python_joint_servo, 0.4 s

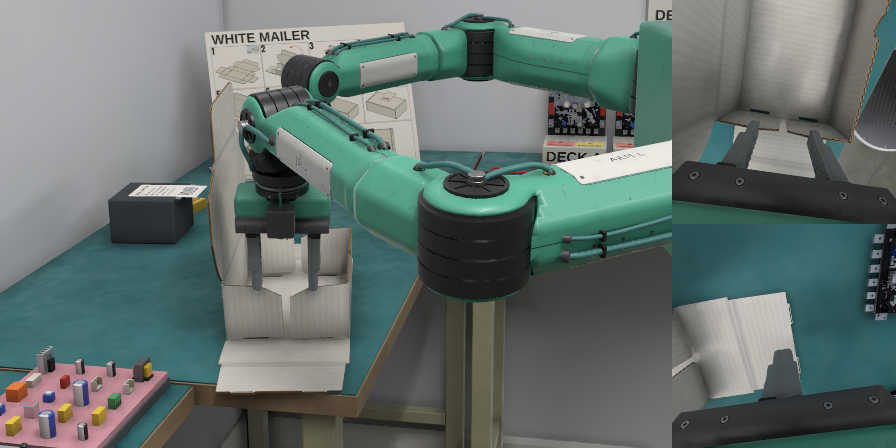R joints 94 56 -95 99 89 -85 44, 613 -334 61, 8 -1 -100, -2 -100 1, 0. L joints 85 28 -80 91 90 -88 -29, 624 64 84, 1 -18 -98, -100 3 -2, 58. Torso joints 486. Base. Camera 549 1372 524, 1 -96 -27, -100 0 -2
right.servo_j([1.646, 0.973, -1.663, 1.726, 1.546, -1.484, 0.775])
right.gripper.move(0.000)
left.servo_j([1.488, 0.482, -1.394, 1.584, 1.569, -1.542, -0.505])
left.gripper.move(0.058)
torso.move(0.486)
base.move(0.000, 0.000, 0.000)

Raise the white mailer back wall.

right.servo_j([1.613, 0.977, -1.671, 1.637, 1.584, -1.517, 0.679])
left.servo_j([1.474, 0.478, -1.405, 1.577, 1.565, -1.537, -0.508])
left.gripper.move(0.060)
